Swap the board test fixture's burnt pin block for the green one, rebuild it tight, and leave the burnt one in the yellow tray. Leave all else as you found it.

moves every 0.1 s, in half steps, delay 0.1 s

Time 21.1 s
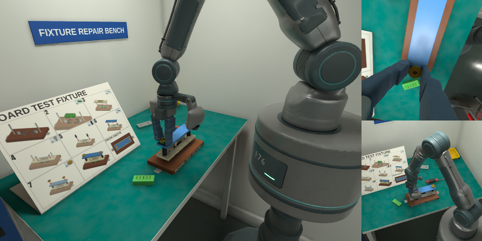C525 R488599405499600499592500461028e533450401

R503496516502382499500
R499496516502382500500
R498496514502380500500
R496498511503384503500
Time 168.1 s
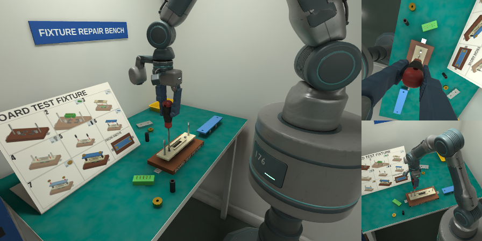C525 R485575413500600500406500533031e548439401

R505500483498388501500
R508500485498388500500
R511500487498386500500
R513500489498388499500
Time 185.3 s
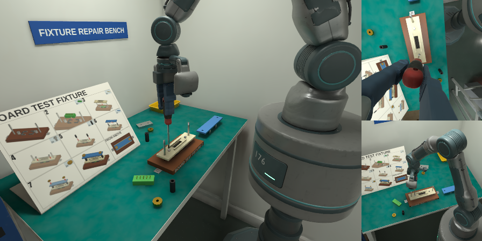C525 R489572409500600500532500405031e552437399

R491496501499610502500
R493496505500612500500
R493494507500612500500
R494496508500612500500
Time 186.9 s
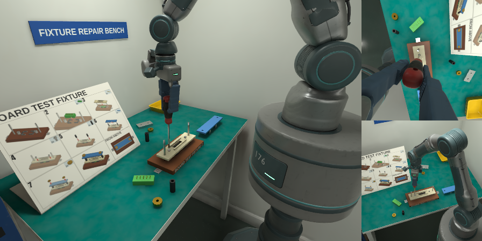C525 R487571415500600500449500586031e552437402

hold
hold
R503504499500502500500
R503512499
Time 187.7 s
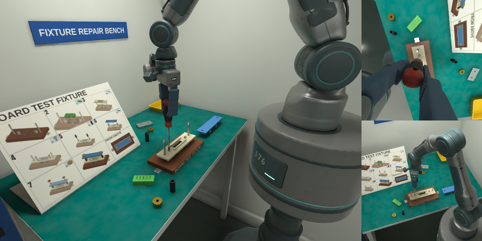C525 R487574416500600500446500584031e549439402

R493500488500424500500
R494500488499400502500
R498500486499388501500
R499500484499386503500
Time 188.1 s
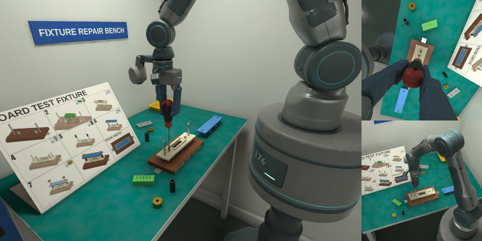C525 R485574414501600501406501534031e548439401

R503500484499386503500
R506500485498388500500
R507500486498388500500
R510500486498386499500
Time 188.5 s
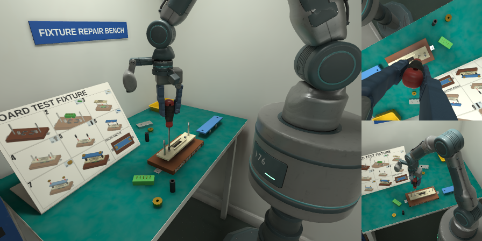C525 R486574411500600501411500455031e549439400

R513500488498386499500
R516500490498386499500
R516500492499386498500
R518500495499388498500
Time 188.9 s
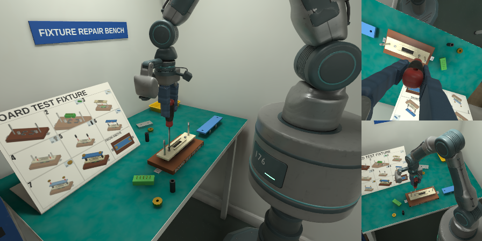C525 R488574409499600501472500404031e550438399

R518500499501388498500
R518500500502386498500
R516500504502386498500
R515500507503388499500
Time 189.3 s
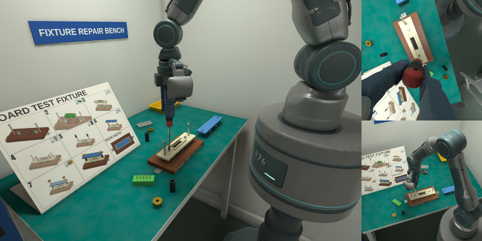C525 R490574410499600500551500414031e552437400

R513500510502388497500
R509500511504386498500
R507500512504386499500
R506500513504386500500
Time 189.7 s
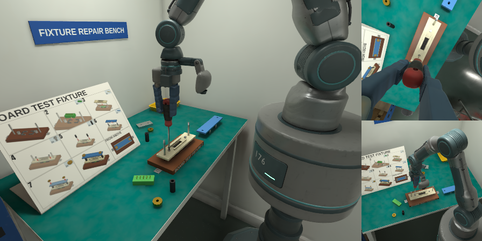C525 R492574412500600499597500478031e552437401

R503500512504388501500
R500500510504392500500
R501500508504410501500
R500500504502434501500
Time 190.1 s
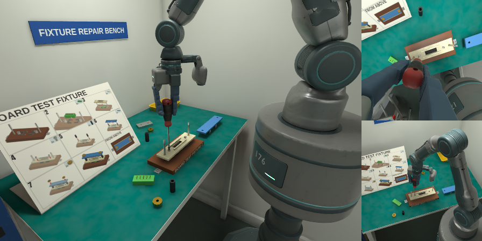C525 R491574414500600499587500550031e552437402

R503500502502464501500
R503500500502486501500
hold
hold
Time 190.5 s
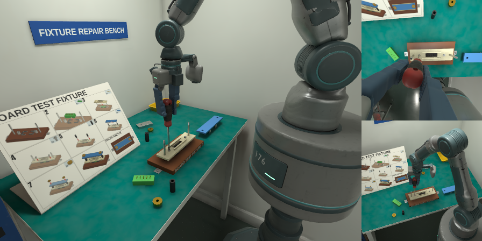C525 R491574414500600500577500563031e552437402

R503492500
R503484497500504500500
R505484494500522500500
R506490489500546500500
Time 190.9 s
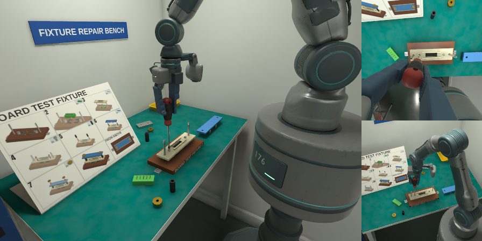C525 R491572414500600500581500558031e553436401

R505494486500576500500
R502496485500598500500
R499496485498608499500
R498496488498612500500
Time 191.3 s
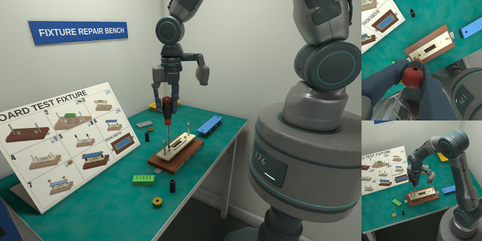C525 R492572411500600500600500497031e554436400

R496496488498612500500
R493496489498612500500
R492496493498612501500
R491496494499612498500
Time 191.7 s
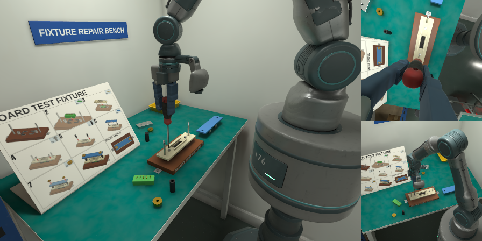C525 R490572409500600500566500425031e553436399

R490496496498610499500
R489496499500610500500
R491496503499612502500
R491496505500612502500
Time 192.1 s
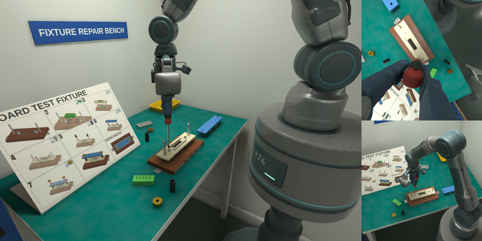C525 R487571409500600500492500400031e551437399

R493496507500612500500
R494496508500612500500
R497496511500612500500
R500494513500612500500
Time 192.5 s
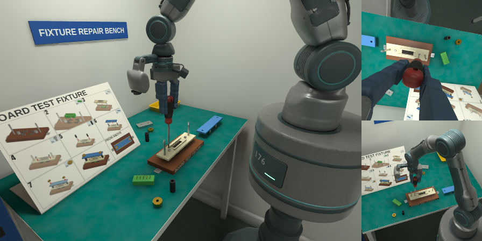C525 R485571411500600500422500438031e550438400

R503494512500612500500
R504496511500612500500
R506496510500612500500
R510496509500612500500
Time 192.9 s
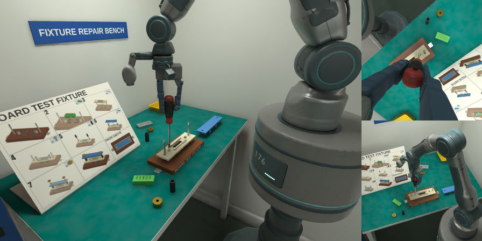C525 R486571414500600500401500514031e550438401

R511496506500612500500
R510496505500608500500
R509496504502588499500
R507496502501564499500
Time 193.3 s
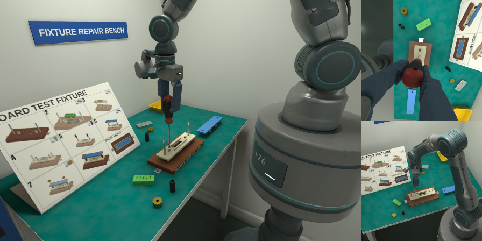C525 R487571415500600500437500578031e552437402

R504496498500536500500
hold
R503498499500502500500
hold
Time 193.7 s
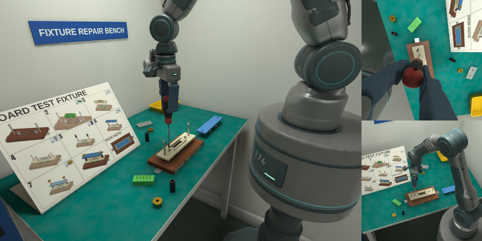C525 R487571415500600500451500587031e552437402

hold
R503504499
R503512499
R503516499
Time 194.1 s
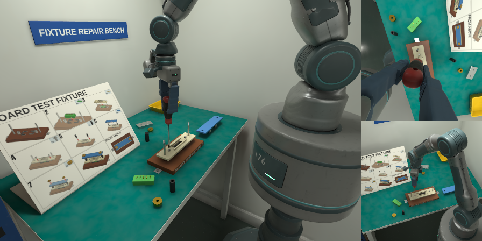C525 R487572416500600500450500587031e551438402

R501514498500498500500
R497506496500478500500
R495504493500452500500
R494502491502422501500
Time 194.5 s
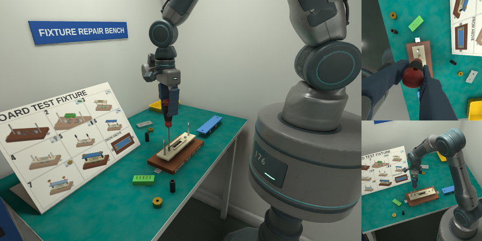C525 R486574415501600500437501578031e549439402

R496502489500402503500
R498502486499390501500
R501502486498386501500
R503502484498386501500
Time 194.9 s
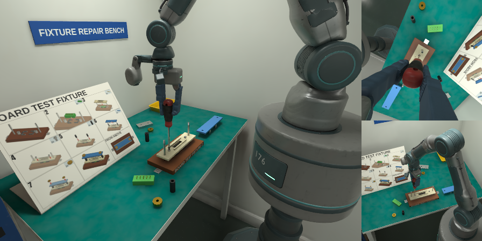C525 R485574413501600501401501514031e548439401

R506502485498388500500
R509502487498388500500
R512502487498386499500
R514502489500386500500
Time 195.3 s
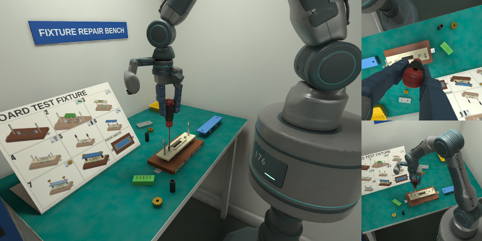C525 R486574411500600501422500437031e549439400

R515502491500388500500
R516502494500388497500
R517502498501386497500
R517502501501386498500
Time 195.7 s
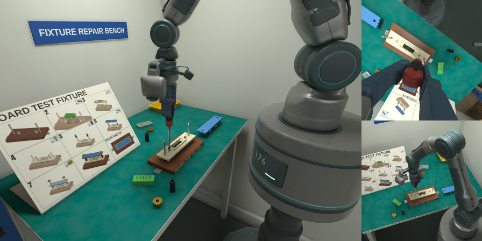C525 R488574409499600500492500400031e551438400

R518502502502388498500
R515502506502388498500
R515502507504386499500
R513502510504386500500
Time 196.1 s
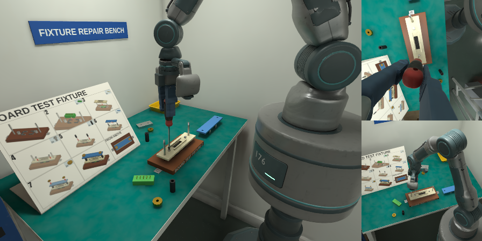C525 R491574410499600499567499426031e552437400

R511502512504388501500
R507500512504388499500
R504500514504386500500
R501500512504386501500
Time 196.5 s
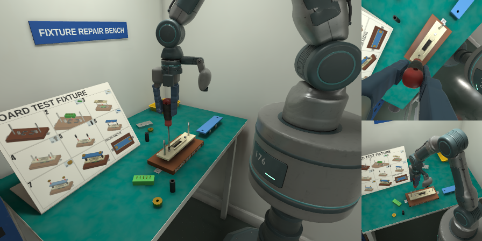C525 R492574413500600498600500498031e552437401

R500500510504392502500
R501500506504410503500
R500500504504434501500
R502500501502464501500
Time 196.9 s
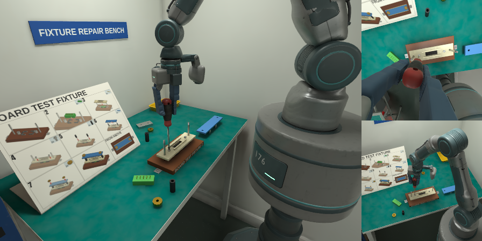C525 R491574414500600499581500559031e552437402

R503500500502486501500
hold
hold
R503492500
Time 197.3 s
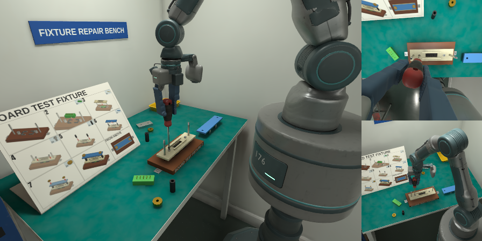C525 R491574414500600499577500564031e552437402

R503484500500504500500
R505484494500522500500
R506492489500546500500
R505496486500576500500
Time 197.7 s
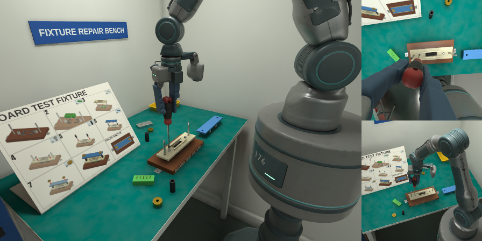C525 R492572414500600500587500550031e554436401

R501496487500600500500
R499496487500610500500
R498496486498610500500
R496496488498610500500
